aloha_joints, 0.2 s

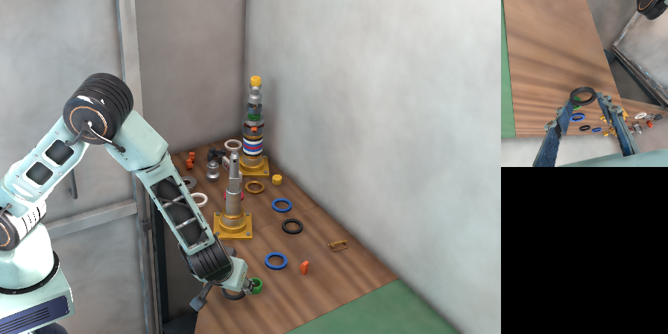R joints 48 33 6 122 60 37 -136, 447 -173 57, 44 37 -82, -64 77 1, 56. Torso joints 332. Base. Camera -77 -1026 1092, 45 69 -57, 85 -52 4
[0.839, 0.580, 0.100, 2.131, 1.055, 0.645, -2.375, 0.40, 0.332, 0.000, 0.000, 0.000]

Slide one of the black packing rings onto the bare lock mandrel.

[0.775, 0.467, 0.093, 2.148, 1.000, 0.680, -2.230, 0.32, 0.332, 0.000, 0.000, 0.000]
